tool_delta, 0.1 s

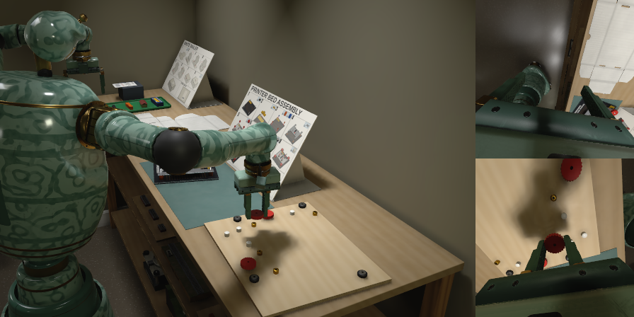R 54 633 1058, 0 100 0, -96 0 -28, 35. L -562 481 1671, 0 100 0, 94 0 34, 110. Base. Camera 720, 0 41 91, 100 -1 0

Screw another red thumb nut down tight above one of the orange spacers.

R450508500499499480465 L500500501 B500500500
